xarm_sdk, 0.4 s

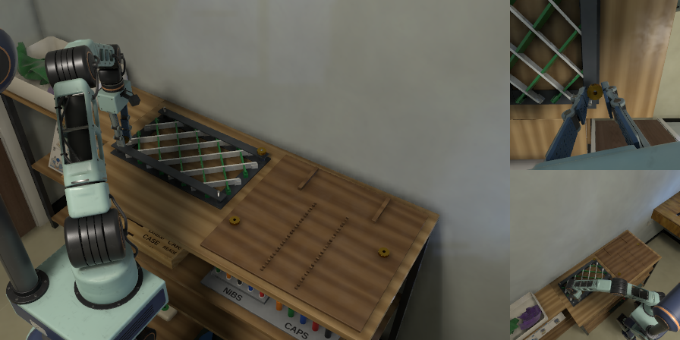R 474 396 97, -1 -1 -100, -97 -25 1, 28. Base. Camera -387 -668 1147, 61 41 -67, 55 -83 0
arm.set_servo_cartesian([473.5, 396.1, 96.5, 179.3, -0.2, -75.5])
arm.set_gripper_position(171)
base.move(0.0, 0.0, 0.0)

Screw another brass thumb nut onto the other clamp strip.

arm.set_servo_cartesian([481.8, 443.7, 87.5, 179.7, 0.3, -67.2])
arm.set_gripper_position(0)
base.move(0.0, 0.1, 0.0)
